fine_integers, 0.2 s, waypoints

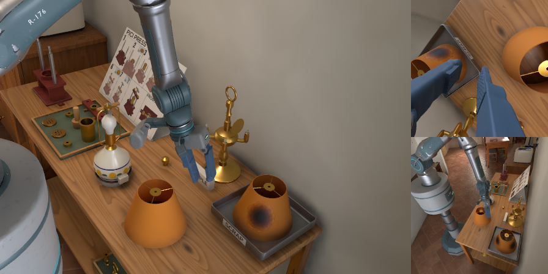R 536 -157 190, 11 -31 -95, -31 89 -33, 30. Base. Camera -142 -660 948, 65 47 -59, 62 -78 7
53598,-15671,19036,-5096,29968,-5022,3000,0,0,0

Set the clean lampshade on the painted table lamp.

49278,-11917,17747,-4064,30246,-5062,3000,38,-84,12
